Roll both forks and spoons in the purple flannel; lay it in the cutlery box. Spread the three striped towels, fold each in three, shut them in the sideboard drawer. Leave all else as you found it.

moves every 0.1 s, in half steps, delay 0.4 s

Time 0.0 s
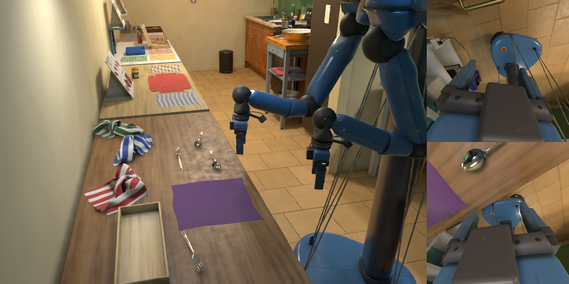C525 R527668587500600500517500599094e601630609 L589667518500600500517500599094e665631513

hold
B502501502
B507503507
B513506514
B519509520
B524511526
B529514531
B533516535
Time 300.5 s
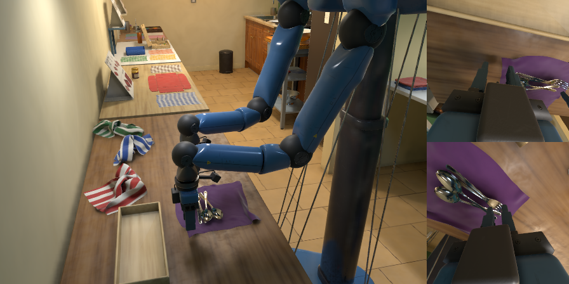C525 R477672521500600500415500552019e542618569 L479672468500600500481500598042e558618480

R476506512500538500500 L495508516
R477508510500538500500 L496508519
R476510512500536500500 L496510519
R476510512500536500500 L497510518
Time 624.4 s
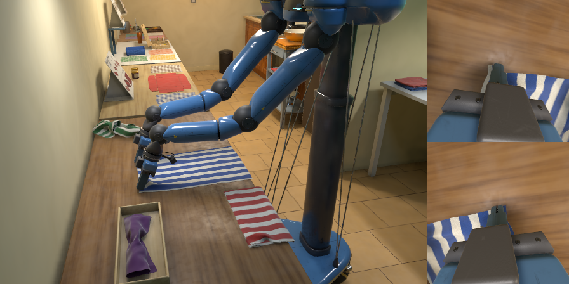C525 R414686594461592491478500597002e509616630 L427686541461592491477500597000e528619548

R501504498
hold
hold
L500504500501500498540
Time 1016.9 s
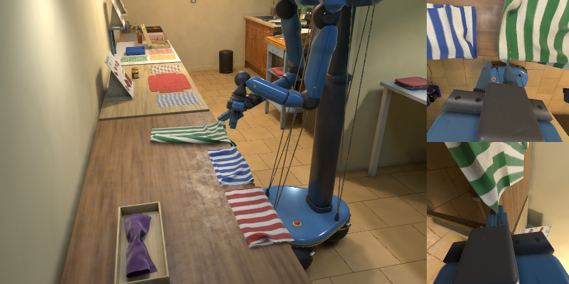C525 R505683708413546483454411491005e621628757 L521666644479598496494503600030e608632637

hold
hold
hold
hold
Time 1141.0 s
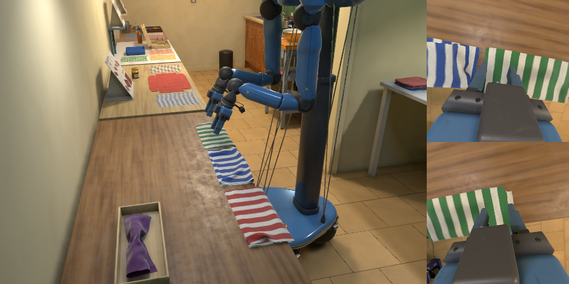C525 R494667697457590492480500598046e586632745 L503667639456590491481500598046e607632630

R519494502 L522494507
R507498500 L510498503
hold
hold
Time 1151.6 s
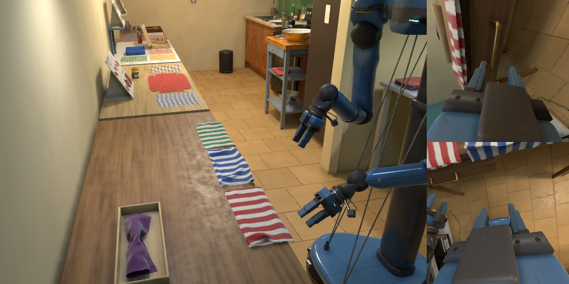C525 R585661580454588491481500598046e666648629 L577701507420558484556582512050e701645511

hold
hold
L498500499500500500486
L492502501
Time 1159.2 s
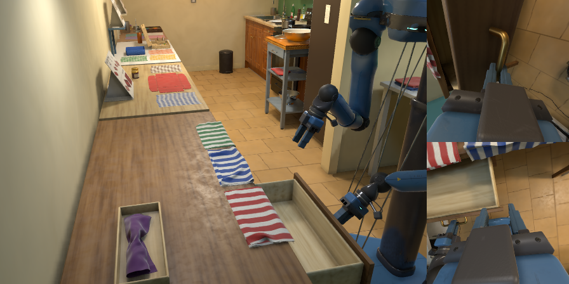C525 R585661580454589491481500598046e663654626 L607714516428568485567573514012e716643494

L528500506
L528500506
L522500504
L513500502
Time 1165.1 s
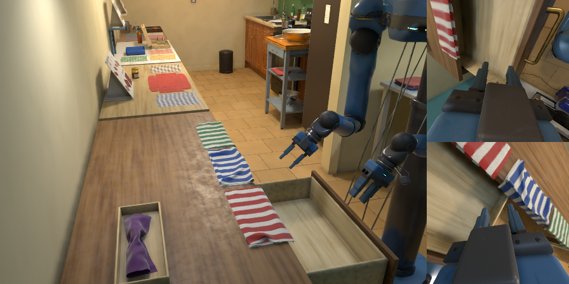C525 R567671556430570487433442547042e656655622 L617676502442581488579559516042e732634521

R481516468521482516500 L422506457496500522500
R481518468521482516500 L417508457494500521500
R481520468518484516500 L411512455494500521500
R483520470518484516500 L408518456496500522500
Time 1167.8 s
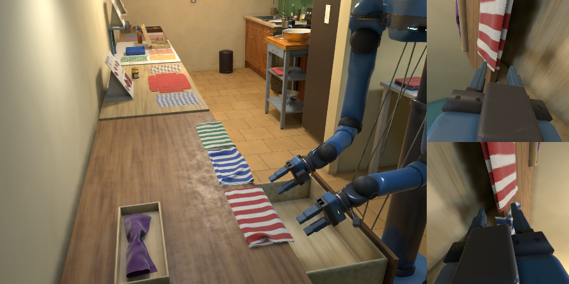C525 R553684536415550483451413491060e649655611 L566684475415550483549587509055e688654519

R468506493 L468506493
R469504494 L468502493
R470500493 L470500493
R474500495 L475500494
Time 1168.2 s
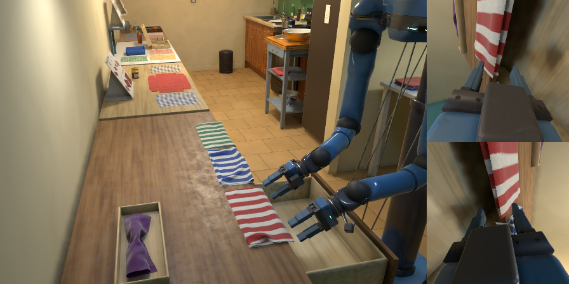C525 R547688534415550483451413491060e644654607 L559688474415550483549587509060e681655516

R481498496 L482498497
R488498499 L488498499
hold
hold
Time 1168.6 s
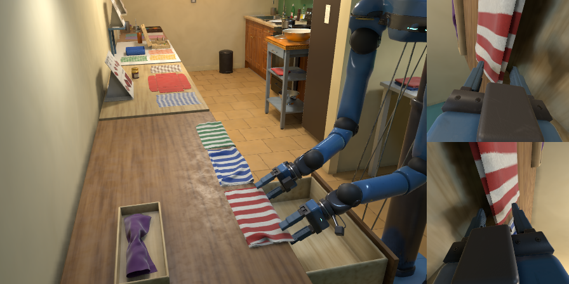C525 R540689533415550483451414491060e641653604 L552688473415550483549587509060e676655514

hold
R506496499500500500460 L504496501500500500460
R512494501500500500460 L509494502500500500460
R513494502500500500460 L513494502500500500460
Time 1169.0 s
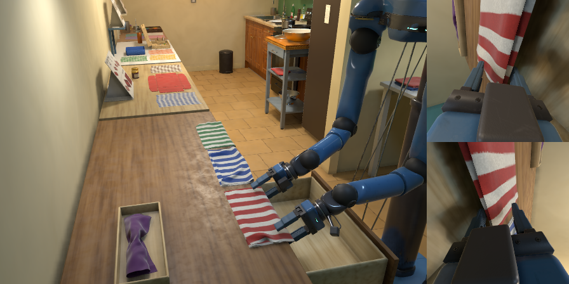C525 R537688532415550483451414491060e639652602 L549688472415550483549587509060e673655513

R512494504 L512492504
R508496503 L506494502500500500460
R502498501500500500460 L500498500500500500460
R498498499500500500464 L500500500500500500472
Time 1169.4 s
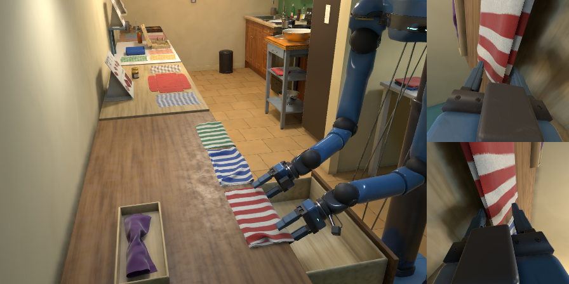C525 R539688533415550483451414491060e640653603 L551688473415550483549587509060e674655513

L500500500
R500500500
L503508500501500498500
hold
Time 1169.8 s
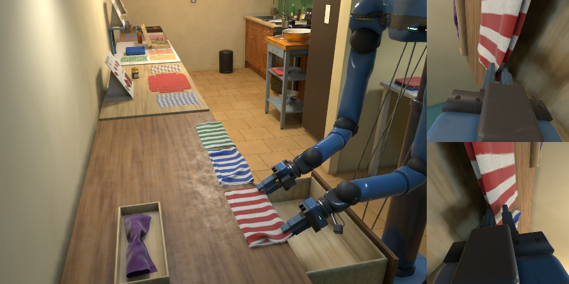C525 R540687533415550483451414491020e641653604 L552687473415550483549587509007e676655514

hold
R502500501 L503502500501500496500
R502492501501500496500 L503494500502500494500
R500478500503500490500 L500478500503500490500
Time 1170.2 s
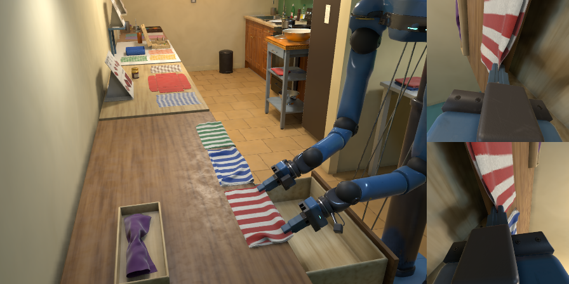C525 R540686533415550483451413491003e641653604 L552686473414549483548587509003e676655514

R498460499502500487500 L498460499502500487500
R500448500502500487500 L500448500504500485500
R502444501504500485500 L502444501504500485500
R502440501504500481500 L503440502503500482500
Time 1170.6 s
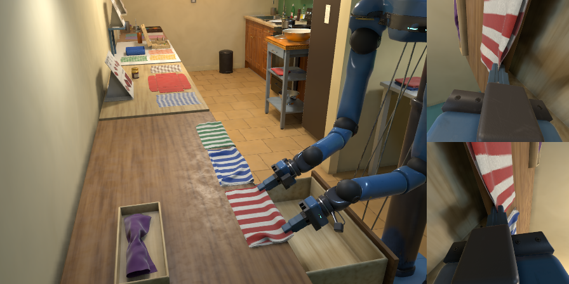C525 R540685533416552483449414490003e641653604 L552685473416552484551586510003e676655514

R503440502504500481500 L504440501503500480500
R506440502504500481500 L506440502504500478500
R509442504504500478500 L509440504506500479500
R514446505506500475500 L514446505505500476500
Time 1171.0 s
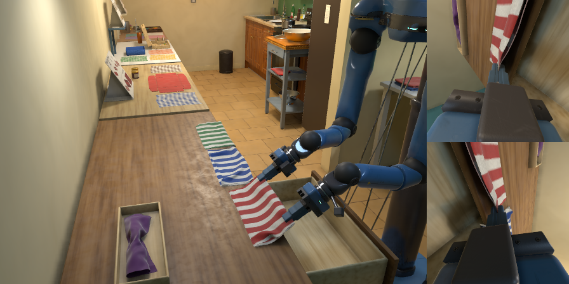C525 R540671533424563485438422488003e637652600 L552671473423563485561578512003e669655511

R520452507508500473500 L518452506506500472500
R527462510506502472500 L527462510506500469500
R533472512506502472500 L533472512507500470500
R529482512505500476500 L529484512505500476500
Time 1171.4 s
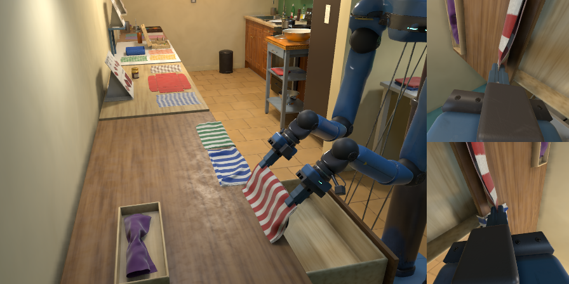C525 R542660534433573486428432486003e632649596 L554660474433573487572568514003e661654508

R520490507504500485500 L520490507502500487500
L510494503502500494500
R503500500
hold
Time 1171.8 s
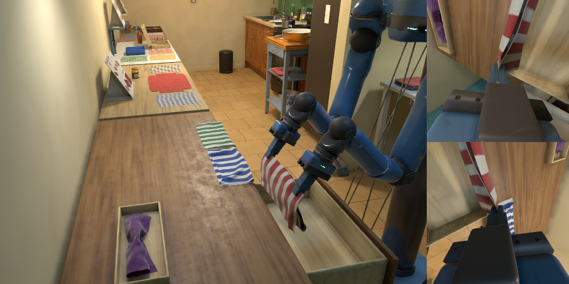C525 R549652536451587490415450483003e624645589 L561652476451587490585550517003e648651504

hold
hold
hold
hold
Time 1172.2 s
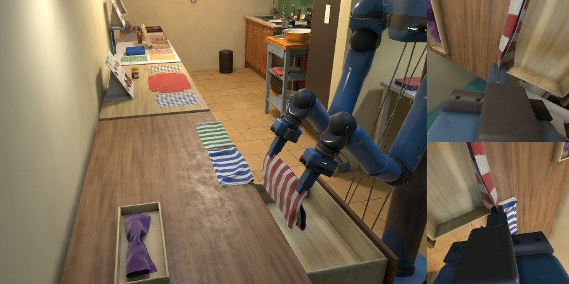C525 R550651536453588491414452483003e624645589 L562651476454588491586547517003e647650503

R502498501500500497500 L500500500
hold
R500500500500500500500
hold
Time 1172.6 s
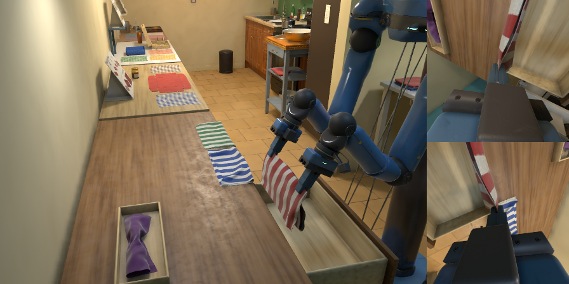C525 R550651536453588491414452483003e624645589 L562651476454588491586547517003e647650503

hold
hold
hold
hold
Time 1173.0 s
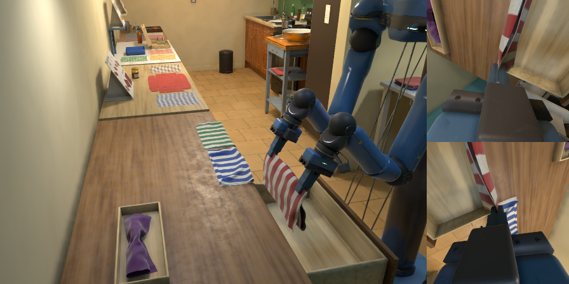C525 R550651536454588491413453483003e624644589 L562651476454588491586547517003e647650503

hold
hold
hold
hold
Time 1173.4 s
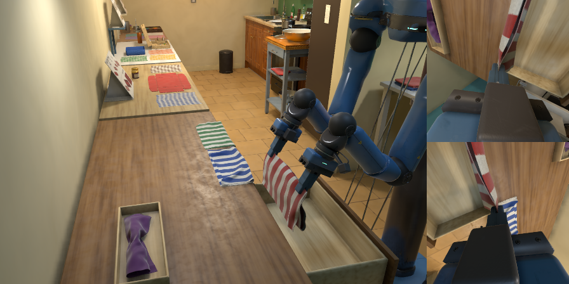C525 R550651536454588491413453483003e624644589 L562651476454588491586547517003e647650503

hold
hold
hold
hold
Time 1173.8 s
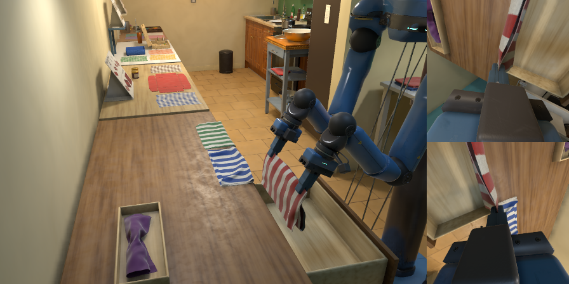C525 R550651536454588491413453483003e624644589 L562651476454588491586547517003e647650503

hold
hold
hold
hold
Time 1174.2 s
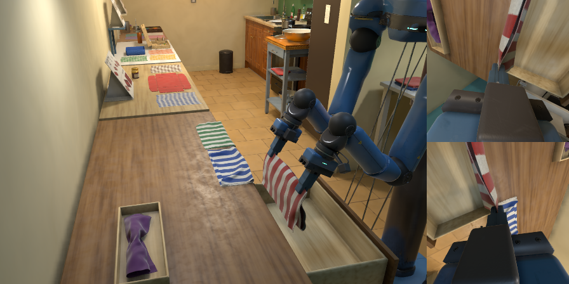C525 R550651536454588491413453483003e624644589 L562651476454588491586547517003e647650503

hold
R500506500 L500506500500500497500
R500514500501500498500 L500514500
R500526500501500496500 L502526501500500497500
R502538501499500494500 L502538501501500496500
R502548501502500494500 L500548500502500494500
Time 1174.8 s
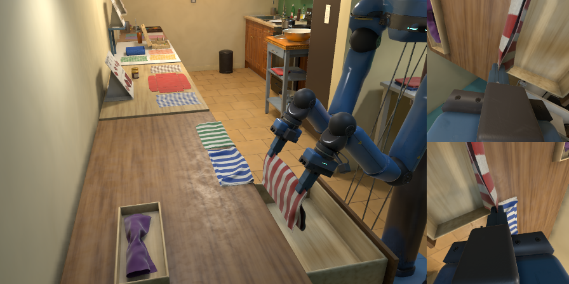C525 R550652536454588491413453483003e624644589 L562651476454588491586547517003e647650503

R500552500502500494500 L500552500502500494500
R498554499500500493500 L500556500502500494500
R499556502 L498556499502500494500
R497556500501500496500 L497556500501500496500
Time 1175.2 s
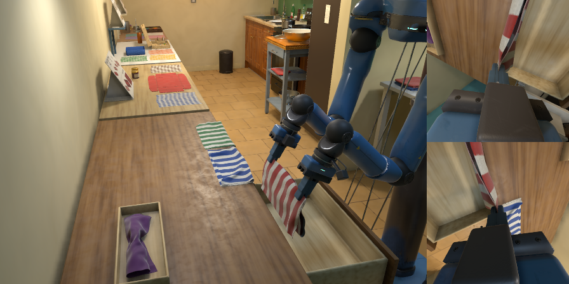C525 R550659536457590491412456483003e625645590 L562658476456590491588544517003e649651504

R496556499501500496500 L496554499500500497500
R494554498 L496554499500500497500
R496554499500500497500 L496554499500500497500
R499554502 L498554499500500497500
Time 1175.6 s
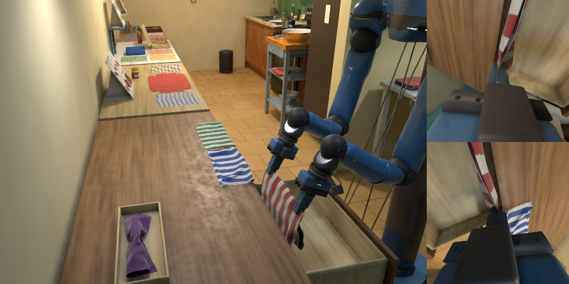C525 R549673536461592492410460482003e627647593 L562673476461592492590540518003e653652505

R503552502501500498500 L504552501
R516550502 L516550505501500498500
R526546505 L528548506
R534544508 L534544505
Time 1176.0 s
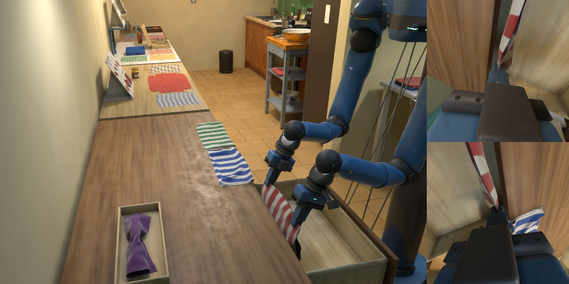C525 R548685536463592492409462482003e627648594 L560685476463593492591538518003e655653506

R537542508 L537540508
R540538507500500497500 L540538510
R541536508 L541538508500500497500
R543536510501500496500 L541536508501500496500
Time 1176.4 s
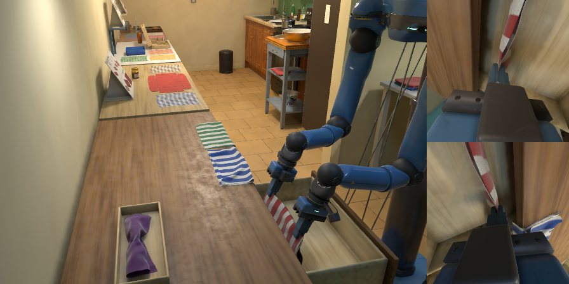C525 R552695537463593493409462482003e630649596 L565695477463593493591537518003e659654508

R543536510 L543536510
R541538508501498496500 L543536510501500496500
R541538508501500496500 L541538508
R541538508501500496500 L541538508501500496500
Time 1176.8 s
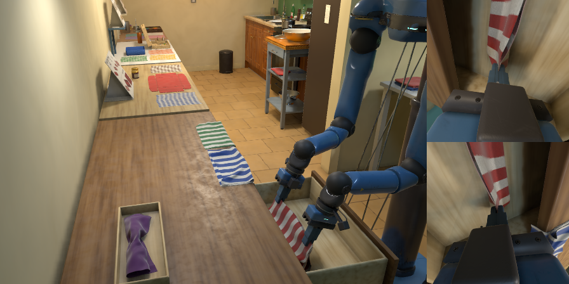C525 R561704539464593493409463482003e636651601 L573704479464593493591536518003e668655511

R541538508500500493500 L541538508502500494500
R538534509500500493500 L538534509502500494500
R532526507501500496500 L534528508500500493500
R524518505501500496500 L524518505
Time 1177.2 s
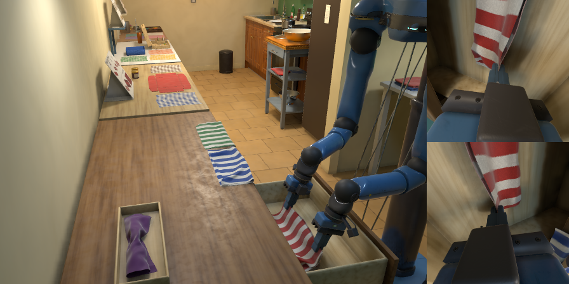C525 R572714541467594494408466482003e642653606 L584713481467594493593533518003e678655514

R515512504 L513510502
L507504500
R503500500
L500500500
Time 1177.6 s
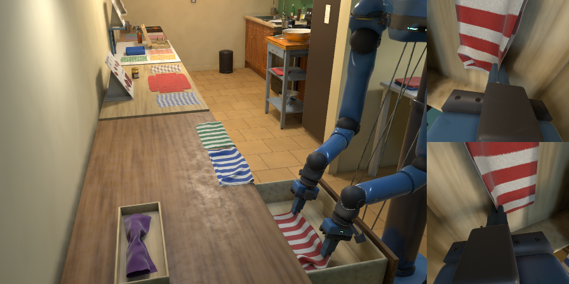C525 R579720542471595494406470482003e645654608 L591720482471596494594530518003e682655516

hold
hold
hold
hold
hold
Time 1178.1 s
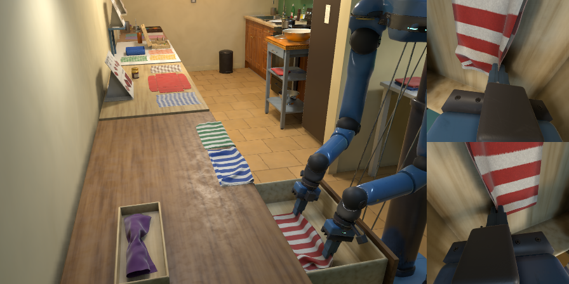C525 R580720542471596494406471482003e646654608 L592720482471596494594529518003e682655516

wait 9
R500500500500500500540 L500500500500500500540
R500500500500500500540 L500500500500500500540
R500500500500500500540 L500500500500500500540
R500500500500500500540 L500500500501500498540
R500500500500500500535 L500498500501500498534
L500498500500500500500
R500498500
hold
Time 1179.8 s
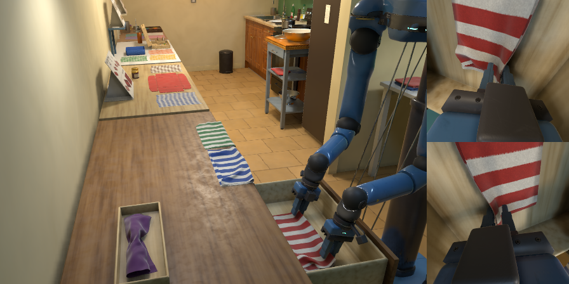C525 R580720542471596494406470482034e646654608 L592720482471596494594529518036e682655516

hold
hold
hold
hold
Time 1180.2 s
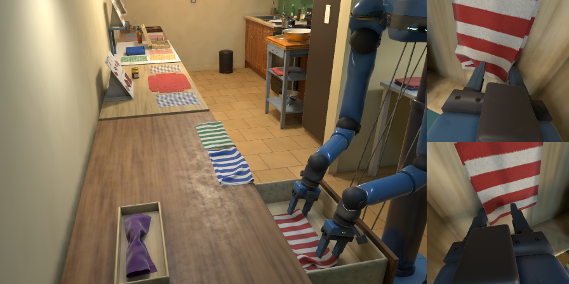C525 R580720542471596494406470482055e645654608 L592720482471596494594529518055e682655516

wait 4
R502496501 L502496501
R502492501 L503492500
R504486501 L504486501
R506480502 L504480501
R504474501 L506474502499500502500
R506466502500500503500 L506464502
R509448502499500504500 L509448502499500504500
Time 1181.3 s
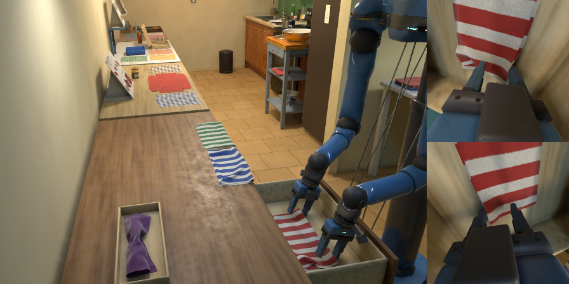C525 R580719542471595494406470482055e646654609 L592719482471596494594529518055e682655517

R508432503500500507500 L508432503498500509500
R501424508498500513500 L501424508498500513500
R491422516497500518500 L491422516497500518500
R479418532496500519500 L476418535497500520500
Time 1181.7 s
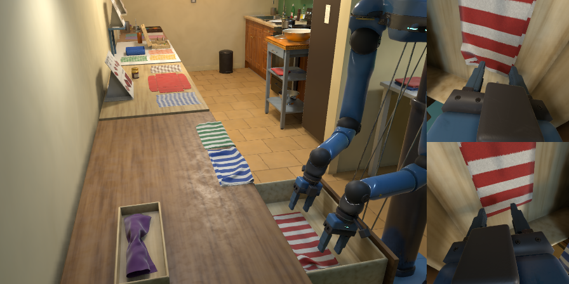C525 R582712543470595494407469482055e648654611 L594712483470595494593531518055e686654518

R467418550496500522500 L468418553496500522500
R460430563496500522500 L461430566496500522500
R458446569496500522500 L459446572496500522500
R460466570496500522500 L459466572496500522500
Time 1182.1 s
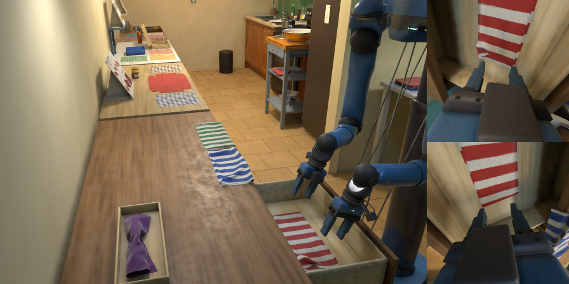C525 R581695545459591492411459482055e651655615 L593695486459591492589542518055e691653519

R460484570497502520500 L459484572496502519500
R457492573497502520500 L457492573497502518500
R454494578498500519500 L455494576497500518500
R451496581497500518500 L451496581497500518500
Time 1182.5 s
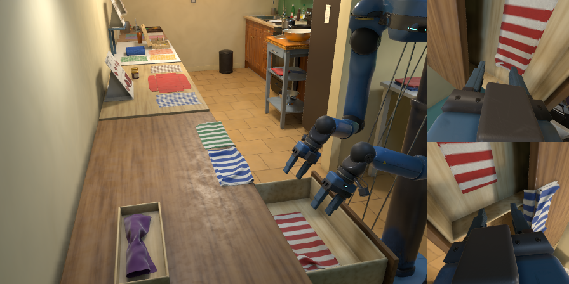C525 R573682557447584489418446484055e656655621 L586681498446584489582555516055e693653516

R451496586497500518500 L452496584497500518500
R452496587497500518500 L452494584497502518500
R453496585496502519500 L453496585498502516500
R455498584497502518500 L456498582498500516500
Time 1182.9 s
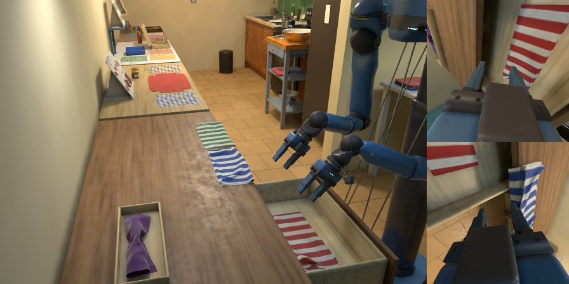C525 R563679576434574487427433485055e667654627 L575679517434574486572568514055e689654510

R457502580498500516500 L458500579498500516500
R458512579498500516500 L458510579498502516500
R459520577498502516500 L461520576498502513500
R464524571498502513500 L465524569499500512500
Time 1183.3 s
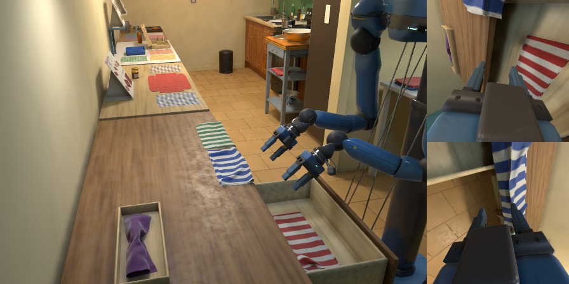C525 R554678593426565485436424488055e673653625 L565678534426565485564576512055e680655510

R473526560497500510500 L473524560499500512500
R482520541498500509500 L482518541498502509500
R489510524 L489510524
R494504511500502503500 L496506509
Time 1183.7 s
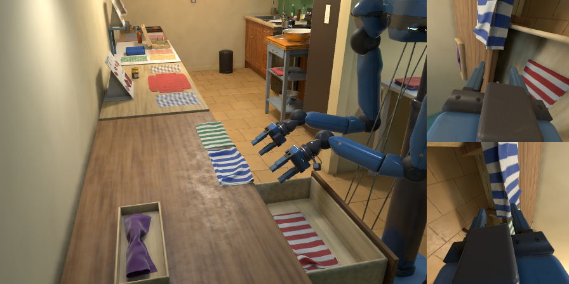C525 R544680611418556484446417489055e672653619 L556680552419556483555583510055e670655516

hold
L500500500500500500500
hold
R500500500500500500523 L500500500500500500523
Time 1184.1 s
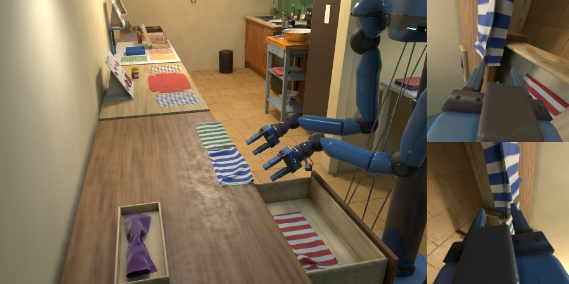C525 R540684620415550483451413490055e668654616 L552684562415550483549587509055e664654522

R497502500 L498502499499500502500
R491506498499500502500 L494506495500500503500
R484512498499500504500 L485512494501500506500
R477518498500500507500 L477518490498500509500
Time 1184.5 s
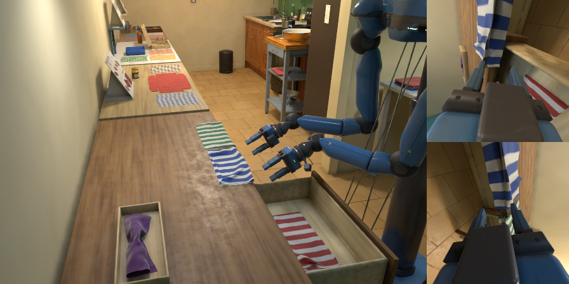C525 R540685621415550483451413491055e668654616 L551685562415550483549587509055e664654522

R471518496498500509500 L472518491497500508500
R466514495498500509500 L469514492498500506500
R465510494498500506500 L466510492500500507500
R463508492498500506500 L463508490500500507500
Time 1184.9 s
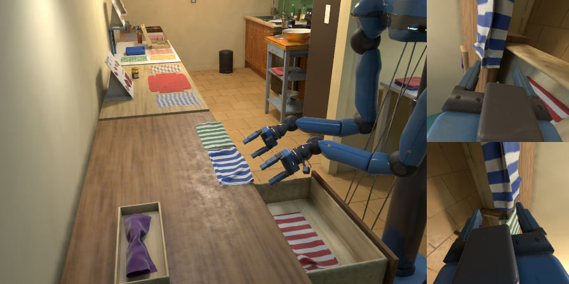C525 R537687621414547483453412491078e667654617 L549687561413547483546588509078e663654522

R464504491 L462504491
R463502492 L463500492499500502500
R465500494 L466500492
R470500493 L469500494
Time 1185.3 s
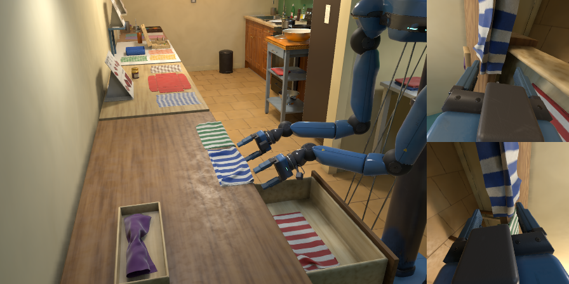C525 R529690619411542482459409492078e661655618 L541690559411542482541591508078e659653524

R479498494 L478498496
R487498498 L487498498
hold
R498500499
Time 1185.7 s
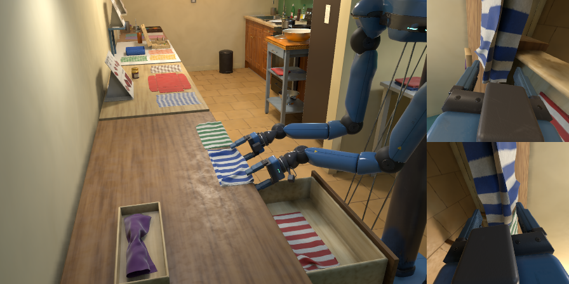C525 R521690618410541482460409492078e653655619 L533690557410541482540591508078e653652526

hold
R500498500
R500498500499500502467 L500500500500500500467
R500500500 L498502499
R500502500 L498502499
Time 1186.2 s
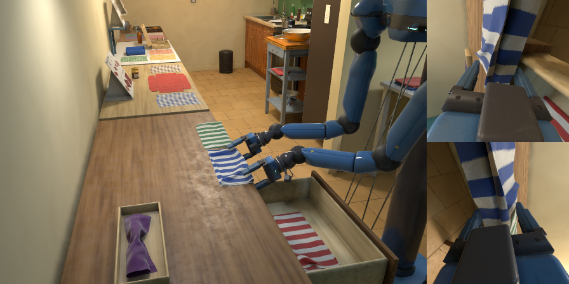C525 R518690617411541482460409492078e650655619 L531690557410541482540591508078e651651527

R499504502 L498504499
R497504500 L497506500
R498506499 L496506499
R498506499 L497506498
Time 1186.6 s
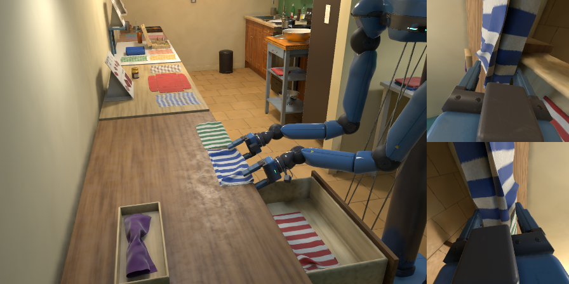C525 R518691617410540482460409493061e650655619 L530691557410541482540591508058e650651527

L498506499
R498502499 L498506499
hold
L501506498
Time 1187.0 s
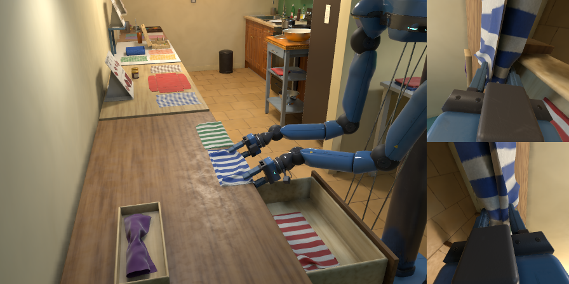C525 R518692617410540482460408493045e649655619 L530691557410540482540591508046e650650528

R500502500501500498500
hold
hold
R502502501 L504506498
R504502501 L508506499
